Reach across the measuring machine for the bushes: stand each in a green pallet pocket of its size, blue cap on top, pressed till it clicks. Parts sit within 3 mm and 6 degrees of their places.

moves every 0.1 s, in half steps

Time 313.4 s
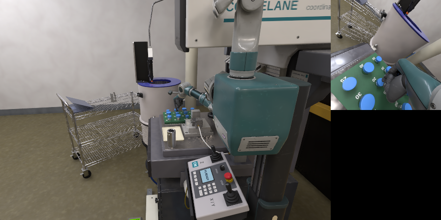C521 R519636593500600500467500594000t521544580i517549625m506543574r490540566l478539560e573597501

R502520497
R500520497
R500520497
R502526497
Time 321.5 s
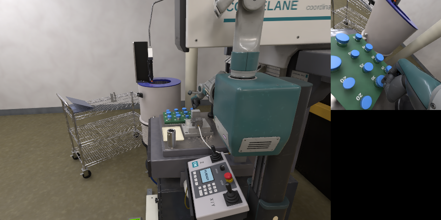C521 R552637596499600502467498594000t521544580i518544623m506543574r490540566l478539560e586598495

R502518491i499505502
R502504491
R502490491i499506502
R502470491i499507502
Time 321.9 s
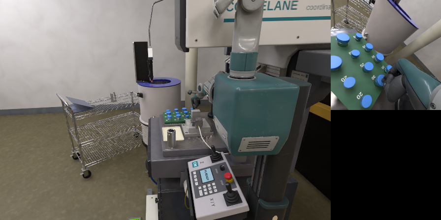C521 R552636595500600500467500594000t521544580i517548625m506543574r490540566l478539560e587598495

R506444482500502500500
R513428467500506500500i500499500
R526430444500512500500i500497499
R537440427498518499500e550504463
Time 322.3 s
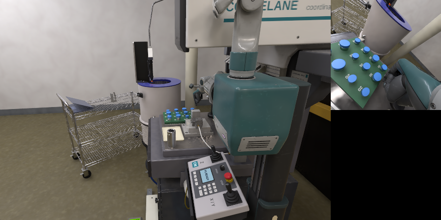C521 R556623588500600500472499596000t521544580i517549625m506543574r490540566l478539560e593597492

R541456418498520499500e551510454
R539470421498520499500i500499500
R533480432500516500500
R526486444500512500500
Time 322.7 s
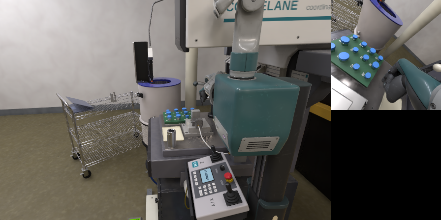C521 R564617573500600501485499599000t521544580i517548625m506543574r490540566l478539560e602600481

R518492461
R511494473498504499500
R504498485
hold
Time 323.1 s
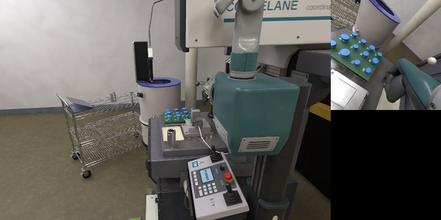C521 R567616569500600500488500599000t521544580i517548624m506543574r490540566l478539560e605601477

hold
hold
Ri500501500
Rt500500508i499509503m500500504r500500501
Rt498491529i498525504m499503520r500498513l501498505
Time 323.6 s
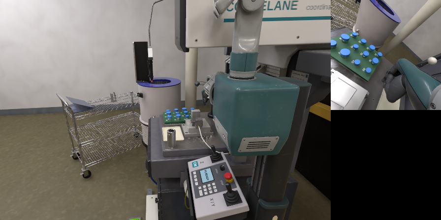C521 R567616569500600500487500599000t521544585i517551625m506543577r490540567l478539560e605601477

Rt496467543i501546503m498525542r499507537l500500526
Rt495449534i502549498m498548544r497544553l497525546
Rt496455515i503532497m499557528r498562541l493555540
Rt498472500i504518496m500540509r499552517l493559518
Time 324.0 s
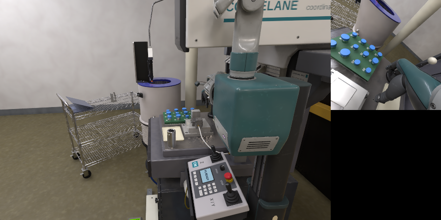C521 R567616569500600500487500599086t516495625i519599626m504595626r488587624l473575610e605601477

Rm500520501r500525501l498539498
Rt500495499r500513498l500517494
Rm500502500l501508495
hold
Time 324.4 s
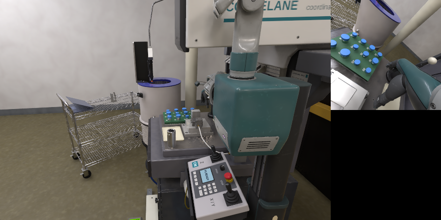C521 R566616569500600500487500599096t515488623i521605624m504606626r488606622l472601604e605601477

hold
hold
hold
hold
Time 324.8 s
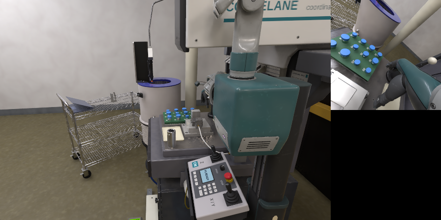C521 R566616569500600500487500599096t515488623i521606624m504606626r488607622l473601604e605601477

hold
hold
hold
hold
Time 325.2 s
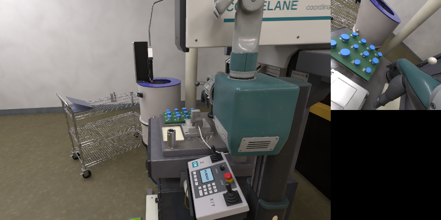C521 R566616569500600500487500599096t515488623i521606624m504606626r488607622l473601604e605601477

done
